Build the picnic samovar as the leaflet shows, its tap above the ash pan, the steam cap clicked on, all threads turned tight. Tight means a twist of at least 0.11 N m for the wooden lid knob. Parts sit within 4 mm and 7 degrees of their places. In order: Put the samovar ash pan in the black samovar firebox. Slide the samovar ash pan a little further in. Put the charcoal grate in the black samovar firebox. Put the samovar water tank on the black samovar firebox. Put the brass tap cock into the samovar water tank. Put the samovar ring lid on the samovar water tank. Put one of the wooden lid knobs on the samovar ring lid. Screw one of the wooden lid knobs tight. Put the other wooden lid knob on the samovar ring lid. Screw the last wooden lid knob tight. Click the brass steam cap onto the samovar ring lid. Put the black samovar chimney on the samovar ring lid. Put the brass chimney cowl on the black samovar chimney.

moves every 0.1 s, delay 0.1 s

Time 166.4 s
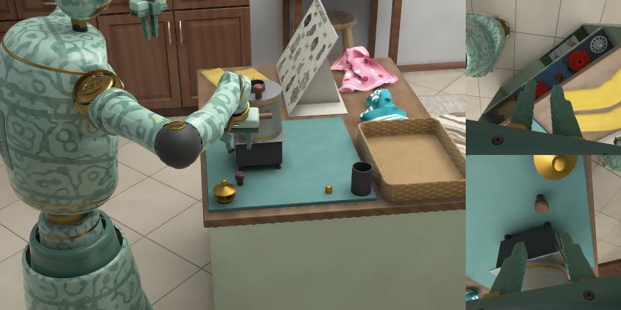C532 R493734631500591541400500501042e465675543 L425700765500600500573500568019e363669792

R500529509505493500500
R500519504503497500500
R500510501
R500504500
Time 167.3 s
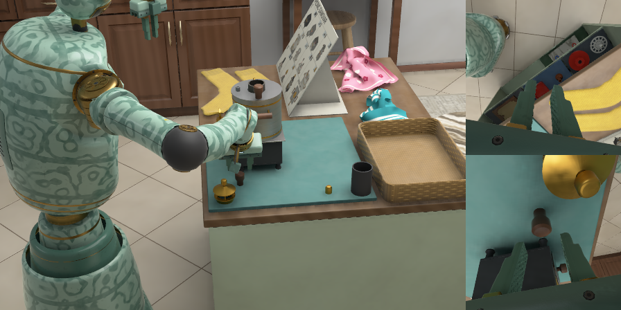C532 R492746634496588547400500493042e467677544 L425700765500600500573500568019e363669792

R499515500
R500517500
R500515500
R500509500
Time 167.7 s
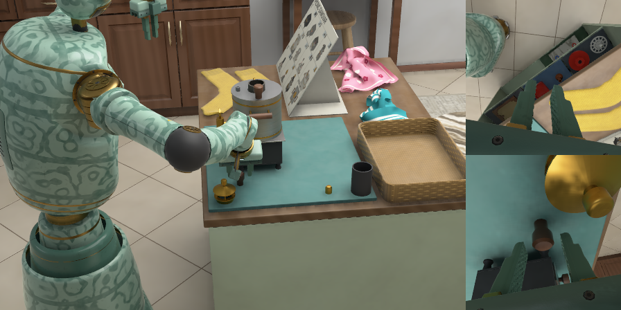C532 R492753634496588547400500492042e469678546 L425700765500600500573500568019e363669792

hold
hold
R499499500499500500460
R499499500499500500460
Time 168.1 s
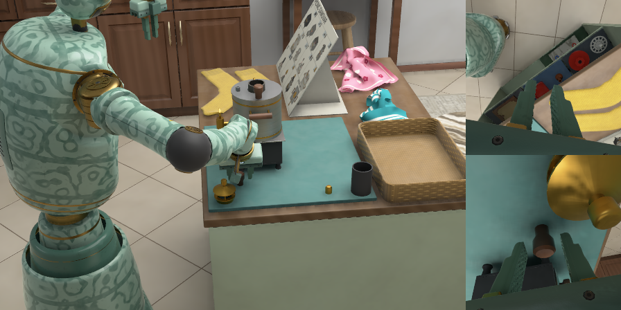C532 R492754634496588547400500493028e469678546 L425700765500600500573500568019e363669792

R500500500500500500472
hold
hold
hold
R499488499500502500500
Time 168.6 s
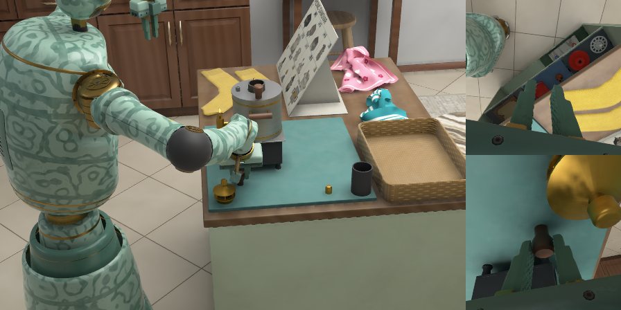C532 R492754634496588547400500493025e469678546 L425700765500600500573500568019e363669792

R499474499500504500500
R499459499500507500500
R499448499500511500500
R499442499500515500500
